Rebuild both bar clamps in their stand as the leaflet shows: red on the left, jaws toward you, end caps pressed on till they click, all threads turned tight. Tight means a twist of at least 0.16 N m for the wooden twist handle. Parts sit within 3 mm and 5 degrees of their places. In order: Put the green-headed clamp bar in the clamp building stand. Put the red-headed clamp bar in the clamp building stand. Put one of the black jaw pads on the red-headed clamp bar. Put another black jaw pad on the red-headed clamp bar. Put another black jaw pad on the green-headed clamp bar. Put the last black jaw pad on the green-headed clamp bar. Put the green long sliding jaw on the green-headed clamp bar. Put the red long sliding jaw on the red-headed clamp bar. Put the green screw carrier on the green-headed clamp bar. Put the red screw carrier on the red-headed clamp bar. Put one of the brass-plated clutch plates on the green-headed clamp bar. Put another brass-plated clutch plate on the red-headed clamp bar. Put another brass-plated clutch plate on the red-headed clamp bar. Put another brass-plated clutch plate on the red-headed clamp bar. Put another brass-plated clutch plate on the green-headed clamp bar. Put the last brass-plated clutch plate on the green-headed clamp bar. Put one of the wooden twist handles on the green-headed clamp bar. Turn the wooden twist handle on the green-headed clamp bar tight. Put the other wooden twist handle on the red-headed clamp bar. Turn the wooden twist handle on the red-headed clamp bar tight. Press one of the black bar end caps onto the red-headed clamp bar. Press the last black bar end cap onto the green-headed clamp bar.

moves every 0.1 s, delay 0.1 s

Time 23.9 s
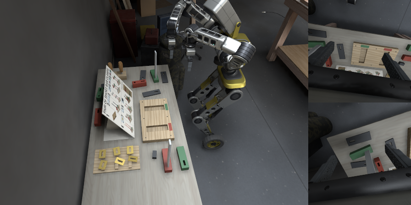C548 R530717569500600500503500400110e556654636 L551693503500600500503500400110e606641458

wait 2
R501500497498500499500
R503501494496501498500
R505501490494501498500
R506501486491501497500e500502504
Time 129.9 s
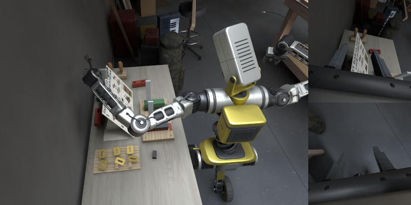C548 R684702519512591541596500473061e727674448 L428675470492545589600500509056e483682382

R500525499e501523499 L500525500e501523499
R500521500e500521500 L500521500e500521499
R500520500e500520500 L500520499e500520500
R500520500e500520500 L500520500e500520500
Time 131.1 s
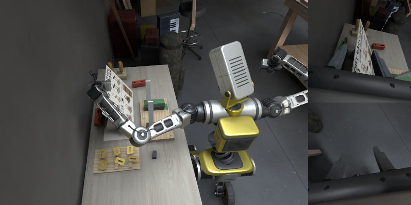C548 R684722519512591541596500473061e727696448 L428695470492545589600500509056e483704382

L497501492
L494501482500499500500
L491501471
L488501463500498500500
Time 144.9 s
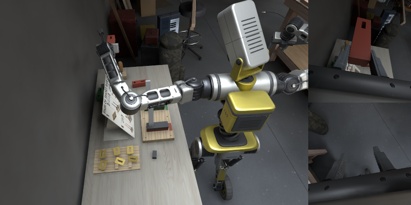C548 R684677519512591541596500473061e727651448 L441661507493547588600500508042e475662398

L537491541
L537491541501502500500
L539492540
L541493538501502500500
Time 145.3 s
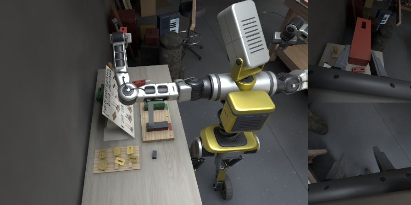C548 R684677519512591541596500473061e727651448 L457658525495548588600500506042e471662412

L544493535
L546494532501502500500
L548496528501502500500
L550498524501502500500e504502535
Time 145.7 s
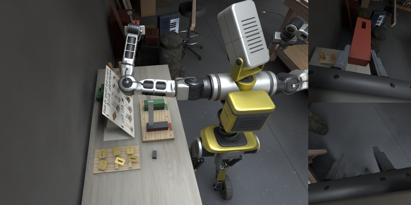C548 R684677519512591541596500473061e727651448 L476655540497548588600500503042e471666430

Re500499499 L553499520501502500500e506500531
L554500516501502500500e508500531
L555501513501502500500e509501531
L555503512501502500500e511500532
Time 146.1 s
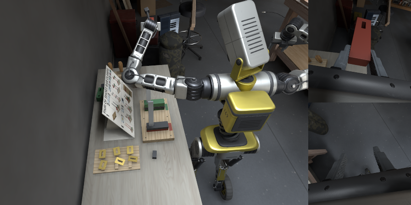C548 R684678519512591541596500473061e727651448 L498655549499548588600500501042e474666445

L555503511502502500500
L556503510501502499500
L556503509501502499500
L555505507501502500500
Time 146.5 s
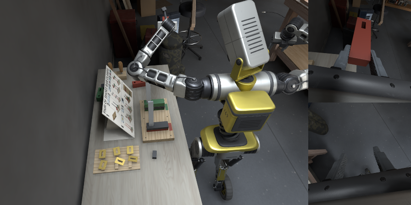C548 R684677519512591541596500473061e727650448 L523657554501547588600500499042e480667460

L555508503501502500500
L555509499501502500500
L554512495501502500500e525499527
L553514491e525499524
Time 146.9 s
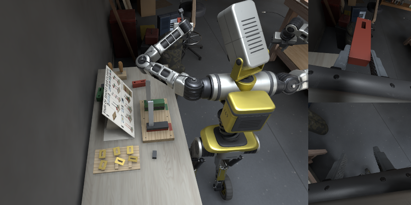C548 R684677519512591541596500473061e727650448 L547661556503547588600500496042e490668474

L551517486501501500500
L550519482501502500500
L548521480501502500500
L547521478
